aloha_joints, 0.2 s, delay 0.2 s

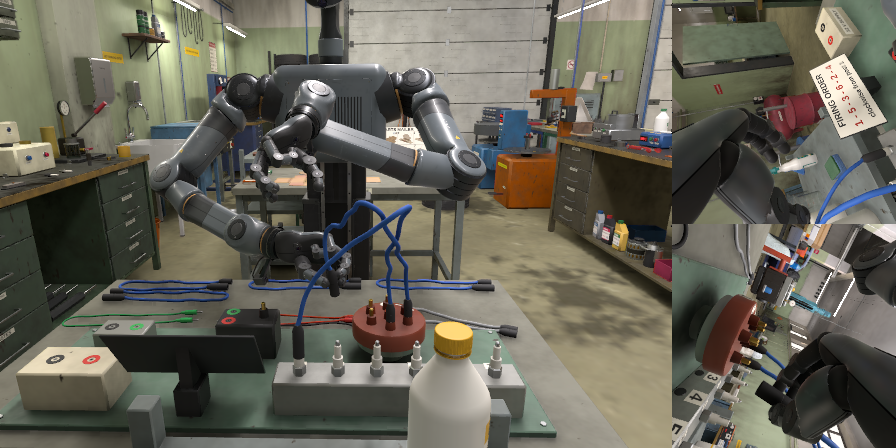R joints 24 43 -60 102 6 10 -40, 558 39 161, 87 45 -21, -43 89 15, 10, tips 17 34 123, 25 61 125, 6 61 124, -14 43 56. L joints 47 26 -54 116 0 -84 -5, 585 -14 331, 70 43 -56, -51 86 2, 60, tips 17 -8 123, 27 -85 124, 6 -85 124, -13 -40 66. Torso joints 724. Base. Camera 1281 106 473, -96 -8 -28, -8 100 -1
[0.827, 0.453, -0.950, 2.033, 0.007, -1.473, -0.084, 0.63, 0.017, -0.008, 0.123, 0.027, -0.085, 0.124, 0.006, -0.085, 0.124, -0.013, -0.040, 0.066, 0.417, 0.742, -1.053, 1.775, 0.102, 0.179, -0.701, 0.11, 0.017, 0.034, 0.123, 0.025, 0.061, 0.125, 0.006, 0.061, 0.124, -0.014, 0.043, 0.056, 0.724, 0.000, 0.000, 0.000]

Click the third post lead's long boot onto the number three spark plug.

[0.832, 0.444, -0.954, 2.042, 0.006, -1.498, -0.082, 0.63, 0.017, -0.008, 0.123, 0.027, -0.084, 0.125, 0.006, -0.086, 0.124, -0.013, -0.041, 0.066, 0.414, 0.743, -1.051, 1.778, 0.101, 0.179, -0.702, 0.00, 0.021, 0.064, 0.109, 0.023, 0.042, 0.116, 0.006, 0.045, 0.117, -0.013, 0.043, 0.056, 0.724, 0.000, 0.000, 0.000]
